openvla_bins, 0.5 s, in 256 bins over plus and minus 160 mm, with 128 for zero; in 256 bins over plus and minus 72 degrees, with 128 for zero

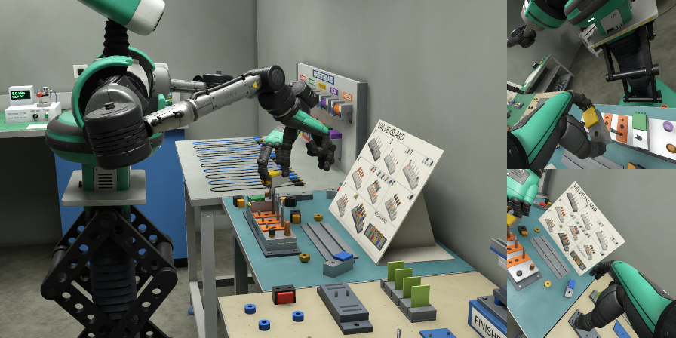R 110 -3 1333, 3 97 24, 86 -15 48, 84, tips 15 -3 124, 24 96 125, 7 96 125, -10 40 66, -21 39 59. L 58 8 1651, 0 98 22, 66 -17 73, 66, tips 15 -7 124, 24 -88 125, 6 -87 125, -10 -42 56, -22 -41 51. Base. Camera 582, -2 -97 -25

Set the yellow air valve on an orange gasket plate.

128 128 128 128 128 128 223 128 128 128 128 128 128 128 128 128 128 128 128 128 128 128 115 133 102 129 184 143 136 128 128 128 128 128 128 128 128 128 128 128 128 128 128 128 128 128 128
